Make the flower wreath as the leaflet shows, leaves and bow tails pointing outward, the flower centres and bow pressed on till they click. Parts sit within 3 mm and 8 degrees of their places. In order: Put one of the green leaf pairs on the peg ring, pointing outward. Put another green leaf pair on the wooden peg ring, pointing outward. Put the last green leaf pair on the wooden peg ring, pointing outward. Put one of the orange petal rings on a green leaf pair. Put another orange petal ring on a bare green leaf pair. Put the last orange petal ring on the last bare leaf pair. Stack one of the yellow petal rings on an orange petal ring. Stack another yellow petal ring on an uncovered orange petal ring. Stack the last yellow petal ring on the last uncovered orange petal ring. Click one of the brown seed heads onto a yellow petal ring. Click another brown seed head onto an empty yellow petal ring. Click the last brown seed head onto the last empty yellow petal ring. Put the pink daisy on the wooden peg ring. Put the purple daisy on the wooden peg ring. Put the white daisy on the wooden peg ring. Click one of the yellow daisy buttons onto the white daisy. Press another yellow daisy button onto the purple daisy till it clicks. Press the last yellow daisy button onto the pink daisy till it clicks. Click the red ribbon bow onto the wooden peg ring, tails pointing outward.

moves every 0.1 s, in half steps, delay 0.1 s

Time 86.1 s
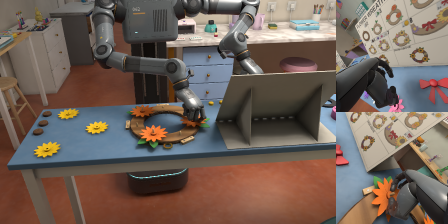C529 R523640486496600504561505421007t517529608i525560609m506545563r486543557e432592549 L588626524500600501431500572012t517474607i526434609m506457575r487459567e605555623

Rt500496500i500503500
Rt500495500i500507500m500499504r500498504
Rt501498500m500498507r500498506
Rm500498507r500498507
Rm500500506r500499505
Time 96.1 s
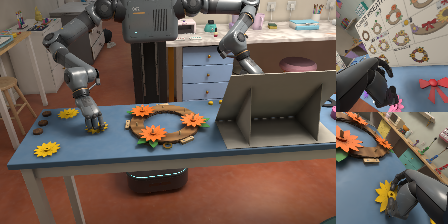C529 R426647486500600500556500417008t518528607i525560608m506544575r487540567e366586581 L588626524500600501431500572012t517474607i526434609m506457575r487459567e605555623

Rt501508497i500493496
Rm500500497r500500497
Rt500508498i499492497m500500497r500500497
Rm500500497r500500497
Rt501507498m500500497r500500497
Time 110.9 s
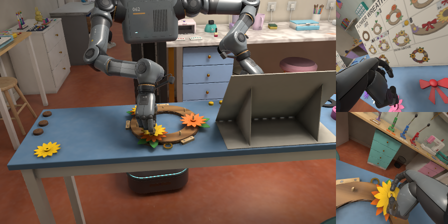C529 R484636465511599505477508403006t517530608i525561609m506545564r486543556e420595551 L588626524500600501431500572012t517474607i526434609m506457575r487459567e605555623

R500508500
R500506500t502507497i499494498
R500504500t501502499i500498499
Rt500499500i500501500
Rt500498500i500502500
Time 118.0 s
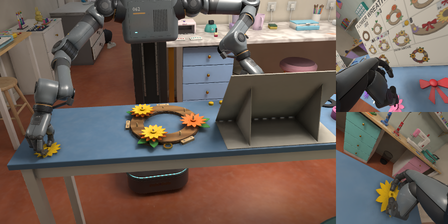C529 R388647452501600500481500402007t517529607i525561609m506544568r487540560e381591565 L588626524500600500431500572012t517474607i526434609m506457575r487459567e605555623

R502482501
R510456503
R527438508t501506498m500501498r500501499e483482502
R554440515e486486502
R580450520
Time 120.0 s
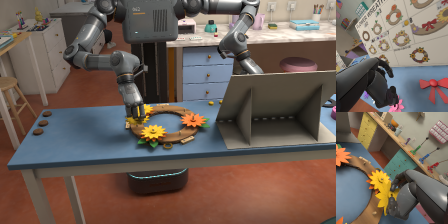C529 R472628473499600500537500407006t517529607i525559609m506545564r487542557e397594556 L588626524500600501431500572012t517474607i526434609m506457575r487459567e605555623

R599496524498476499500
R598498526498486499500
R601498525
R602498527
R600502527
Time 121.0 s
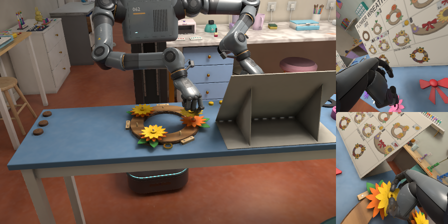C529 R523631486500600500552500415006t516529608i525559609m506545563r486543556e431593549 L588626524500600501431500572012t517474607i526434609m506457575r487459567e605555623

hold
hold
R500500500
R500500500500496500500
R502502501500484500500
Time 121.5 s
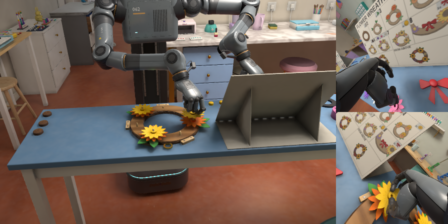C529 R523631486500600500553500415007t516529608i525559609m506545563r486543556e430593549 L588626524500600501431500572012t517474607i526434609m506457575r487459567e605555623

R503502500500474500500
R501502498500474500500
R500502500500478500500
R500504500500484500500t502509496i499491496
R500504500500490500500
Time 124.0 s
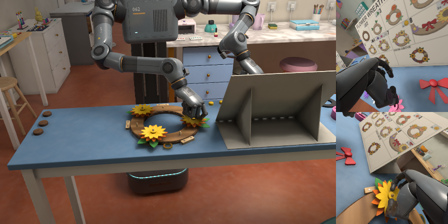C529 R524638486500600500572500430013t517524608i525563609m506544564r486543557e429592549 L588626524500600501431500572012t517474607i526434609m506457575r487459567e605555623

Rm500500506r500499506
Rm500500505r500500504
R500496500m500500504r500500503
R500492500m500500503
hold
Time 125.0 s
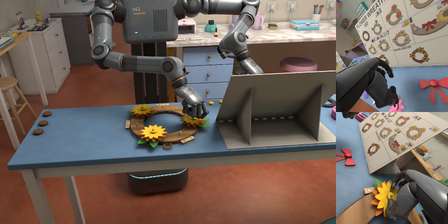C529 R524636486500600500572500430015t518524608i526568609m506544575r487540567e428592549 L588626524500600501431500572012t517474607i526434609m506457575r487459567e605555623

R441478506
R414484505
R401492506t500498500i500503500
R395498507t500493500i501507500
R397500508
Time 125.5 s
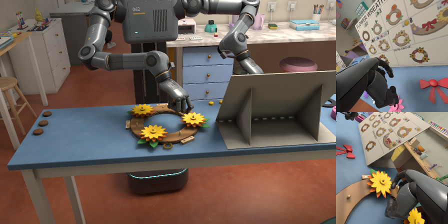C529 R506631487500600499572499430016t518524608i526569609m506544575r487540567e412594551 L588626524500600501431500572012t517474607i526434609m506457575r487459567e605555623

R396502509e413492530
R395504507
R395504507503496500500
R397506508503492500500
R395504507502490501500
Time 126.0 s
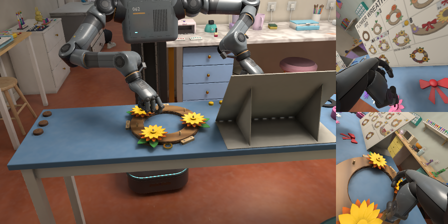C529 R475631489501600499573499432025t517518608i527575609m506544575r487540567e384591562 L588626524500600501431500572012t517474607i526434609m506457575r487459567e605555623

R395504507502486501500
R395504507502486501500
R397504508502486501500
R398504506502486501500
R396504505502486501500
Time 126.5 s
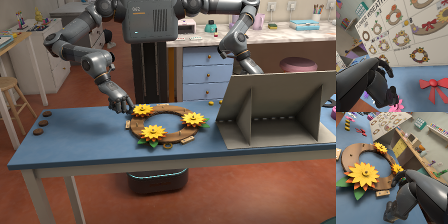C529 R449632491500600500581500441025t517518608i527575609m506544575r487540567e370583572 L588626524500600501431500572012t517474607i526434609m506457575r487459567e605555623

R394504505502486501500
R395504507500486500500
R395504507502486501500
R395504507502488501500
R395504507502486501500
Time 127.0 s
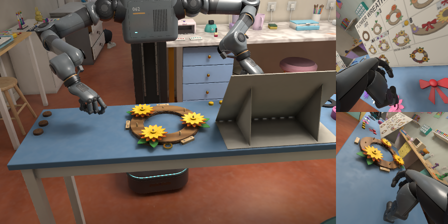C529 R420633493500600500588500452025t517518608i527575609m506544575r487540567e360573581 L588626524500600501431500572012t517474607i526434609m506457575r487459567e605555623

R397504508502486501500
R395504507502486501500
R395506507502486501500
R398508506502486501500
R397512508500486503500
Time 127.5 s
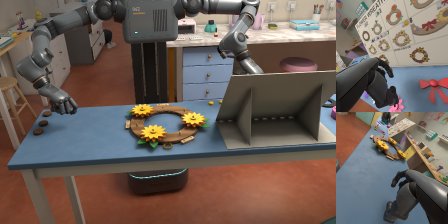C529 R389634495501600500594499466025t517518608i527575609m506544575r487540567e357570586 L588626524500600501431500572012t517474607i526434609m506457575r487459567e605555623

R410514507500488503500
R424516505502490501500
R450518503502492501500
R474516501502494501500
R492510501
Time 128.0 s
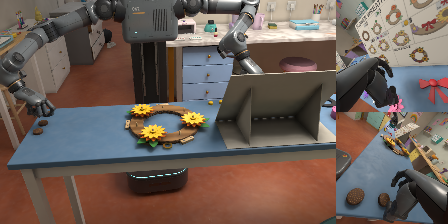C529 R369638496501600500597499475025t517518608i527575609m506544575r487540567e359573583 L588626524500600501431500572012t517474607i526434609m506457575r487459567e605555623

hold
hold
hold
R501508498
R504516498
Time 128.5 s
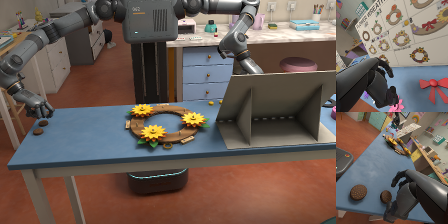C529 R368639496500600500597500476025t517518608i527575609m506544575r487540567e359573583 L588626524500600501431500572012t517474607i526434609m506457575r487459567e605555623

R506522499
R506524499499500502500
R503522500
R500518500
R500512500
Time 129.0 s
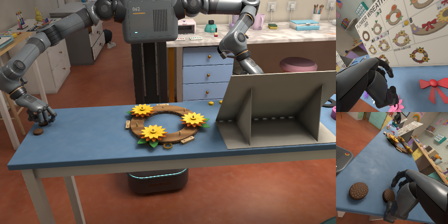C529 R369644496500600500597500476025t517518608i527575609m506544575r487540567e360576582 L588626524500600501431500572012t517474607i526434609m506457575r487459567e605555623

R501508498
R500504500
hold
Rt500503500i500497500
R500500500t500505500i500495500
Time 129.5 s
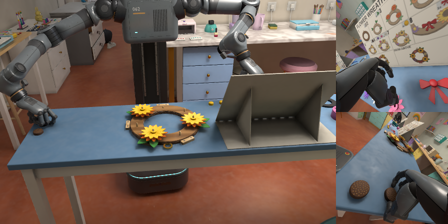C529 R369647496500600500597500476025t518518608i526574609m506544575r487540567e361577582 L588626524500600501431500572012t517474607i526434609m506457575r487459567e605555623

Ri500495500
Rt500503500i500495500
Rt500500499i500498499
Rt501503498i500495497m500500497r500500497
Rt501507498i500493497
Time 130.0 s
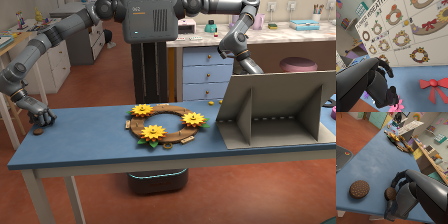C529 R369646496500600500597500476021t517520608i526570609m506544575r487540567e361577582 L588626524500600501431500572012t517474607i526434609m506457575r487459567e605555623

Rm500500497r500500497
Rt500508498i499493498m500500497r500500497
Rt501508498m500500497r500500497
Ri499492498m500500497r500500497
R500498500m500500497r500500497
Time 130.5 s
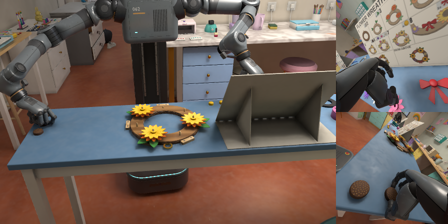C529 R369646496500600500597500476018t516522607i526570609m506544569r487540561e361577582 L588626524500600501431500572012t517474607i526434609m506457575r487459567e605555623

R500492500
R504482501m500500497r500501498e492484504
R525470504
R551462505m500500497r500501498
R574464508
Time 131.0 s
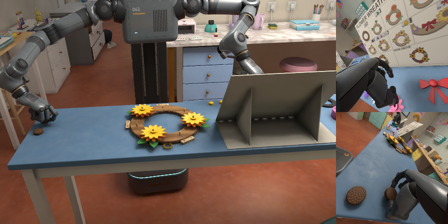C529 R375641497499600500597501476018t516522608i526570609m506544565r487541558e358573584 L588626524500600501431500572012t517474607i526434609m506457575r487459567e605555623

R591470508
R596478509m500501499r500501499
R597482510500500497500
R597482510e500494497
R596480509e502492491
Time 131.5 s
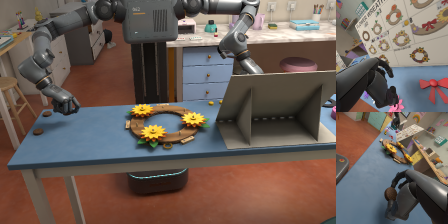C529 R401634499499600500597501476019t516522608i526570609m506545563r486542556e357570586 L588626524500600501431500572012t517474607i526434609m506457575r487459567e605555623

R596480509
R597482510
R598482509
R597482510
R597482510
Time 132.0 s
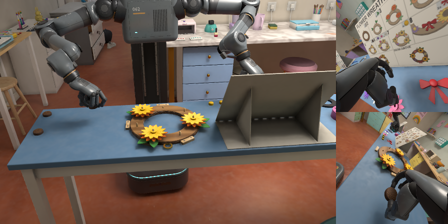C529 R425630502499600500597501476019t516522608i526570609m506545563r486542556e359572583 L588626524500600501431500572012t517474607i526434609m506457575r487459567e605555623

R597482510500500497500
R596482509
R597482510
R597484510
R596486509
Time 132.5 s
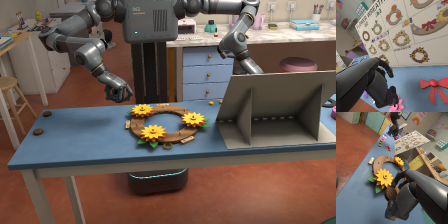C529 R454625505500600500597501475019t516522608i526570609m506545563r486542556e368579571 L588626524500600501431500572012t517474607i526434609m506457575r487459567e605555623

R588492509e540518460
R574500508
R548508506
R522512504
R509510502
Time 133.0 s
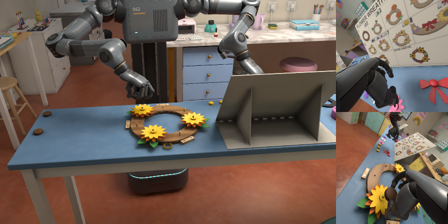C529 R471625506499600500597501476019t516522608i526570609m506545563r486542556e376583564 L588626524500600501431500572012t517474607i526434609m506457575r487459567e605555623

hold
hold
hold
R500508500
R500518500
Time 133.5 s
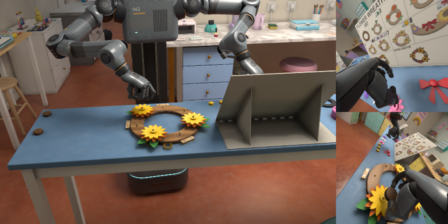C529 R471626506500600500597500475019t516522608i526570609m506545563r486542556e377584564 L588626524500600501431500572012t517474607i526434609m506457575r487459567e605555623

R502524501
R502528501t503507498i499492497
R502526501
R499518502
R498514499
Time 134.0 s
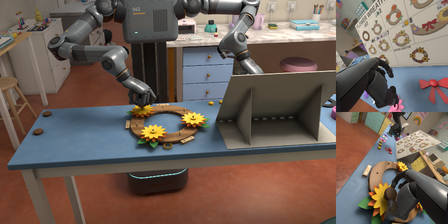C529 R471633506500600500597500475019t518522608i526570609m506545563r486542556e377586565 L588626524500600501431500572012t517474607i526434609m506457575r487459567e605555623

R498512499
R500510500
R502510501
hold
hold
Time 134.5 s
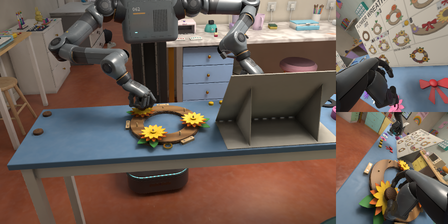C529 R471636506500600500597500475019t518522608i526570609m506545563r486542556e378587565 L588626524500600501431500572012t517474607i526434609m506457575r487459567e605555623

R499506502t502509497i499490496m500500501r500500501
R500510500t502514496i499486494
R500514500t502515495i499485493
R499516502t503516495i499485494
R499516502t503516495
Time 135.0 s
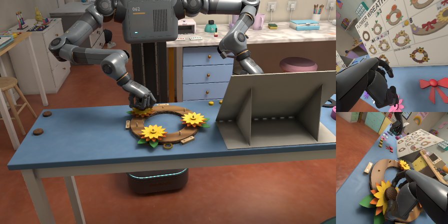C529 R471637506500600500597500475018t517522607i526568607m506545564r486542557e378588565 L588626524500600500431500572012t517474607i526434609m506457575r487459567e605555623

R499518502
hold
R499518502
hold
hold
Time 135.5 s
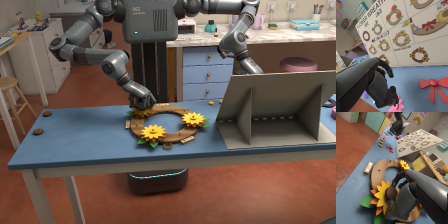C529 R471637506500600499597500475018t516523607i526568607m506545564r486543557e378588565 L588626524500600500431500572012t517474607i526434609m506457575r487459567e605555623

R498506499t504513497i499488497m500500499r500500499
R498498499t504512497i499489497
R498496499t504511497i499490497
Rt502508498i499493498
Rt500503499i500497499
Rt499500500i500500499
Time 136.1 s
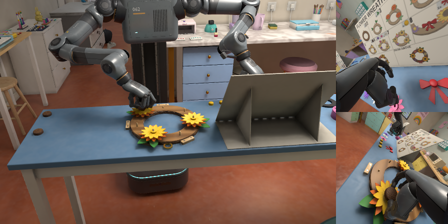C529 R471636506500600500597500475018t517522608i526569608m506545563r486542556e378588565 L588626524500600501431500572012t517474607i526434609m506457575r487459567e605555623

Rt500498500i500500499
Rt500497500i500501500
Rt500497500i500501500
Rt500495500i500505500m500500502r500499502
Ri501505501m500499506r500499505
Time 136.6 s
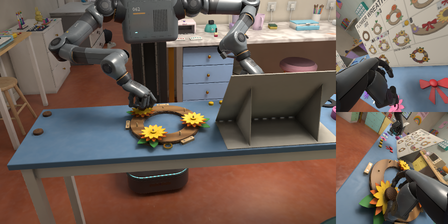C529 R471636506500600500597500475023t516519608i526572608m506545563r486542556e378588565 L588626524500600501431500572012t517474607i526434609m506457575r487459567e605555623

Rt501498500m500498507r500498506
Rm500499508r500498506
Rm500500506r500499505
Rr500500504
hold
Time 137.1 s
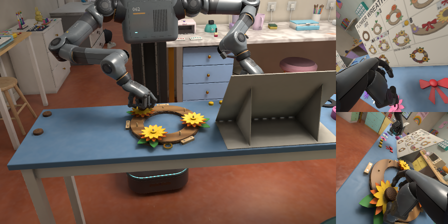C529 R471636506500600500597500475027t517516608i527576609m506544573r487540565e378588565 L588626524500600501431500572012t517474607i526434609m506457575r487459567e605555623

Rm500500501
hold
R500498500
R500492500
R500486500
R500482500
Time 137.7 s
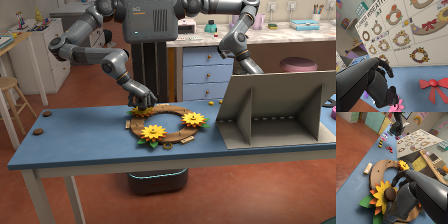C529 R471635506500600500597500475027t517516608i527576609m506544575r487540566e378587565 L588626524500600501431500572012t517474607i526434609m506457575r487459567e605555623

R500480500
R502486501
R502494501
hold
hold
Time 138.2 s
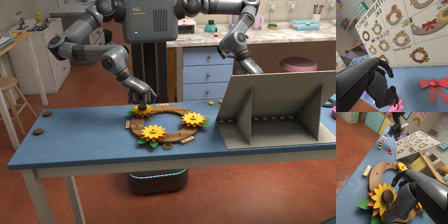C529 R472632506500600500597500475027t517516608i527576609m506544575r487540566e377586565 L588626524500600501431500572012t517474607i526434609m506457575r487459567e605555623

Rt500503500i500497500
Rt500509500i499492500
Rt500512500i499488500
Rt500510500i499488500
Ri499495500
Rt500504500i500497500
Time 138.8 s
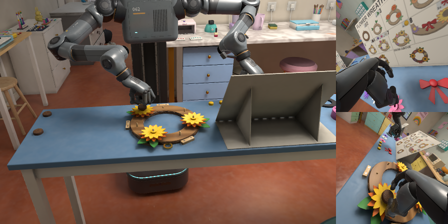C529 R472632506500600500597500475009t517528608i525563609m506544575r487540566e377586565 L588626524500600501431500572012t517474607i526434609m506457575r487459567e605555623

Rt500494499i500498499
Rt500497499i499495498m500500498r500500499
Rt500501500i500499500m500500501r500500501
Rt500503500m500500501r500500501
Rt500504500i500502501m500500501
